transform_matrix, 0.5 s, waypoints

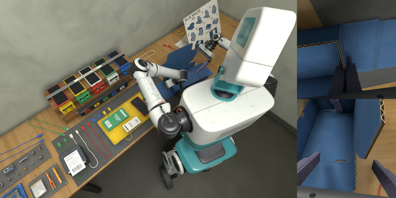R 537 -222 43, -11 71 -69, 99 10 -6, 126. L 459 13 21, 44 6 -90, -14 99 0, 2. Base. Camera -178 415 1049, 49 -19 -85, -38 -93 -1
right matrix: -0.026 0.993 -0.114 0.537 0.695 0.100 0.712 -0.222 0.718 -0.061 -0.693 0.043; gripper: 0.126
left matrix: -0.886 -0.145 0.440 0.459 -0.132 0.989 0.060 0.013 -0.444 -0.005 -0.896 0.021; gripper: 0.002
base: 0.000 0.000 0.000

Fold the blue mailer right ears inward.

right matrix: 0.564 0.820 -0.097 0.479 0.652 -0.370 0.662 -0.234 0.508 -0.436 -0.743 0.073
left matrix: -0.889 -0.149 0.432 0.459 -0.133 0.989 0.067 0.016 -0.437 0.002 -0.899 0.011; gripper: 0.000
